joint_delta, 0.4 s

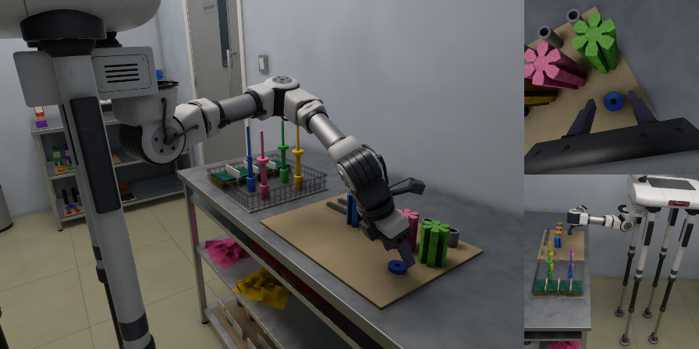R joints -13 98 104 120 118 76 -98, 633 -319 51, 44 -11 -89, -26 -97 0, 58. Torso joints 628. Base. Camera 66 -739 471, 47 81 -33, 85 -52 -5

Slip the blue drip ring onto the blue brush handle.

R508480527494536492486469
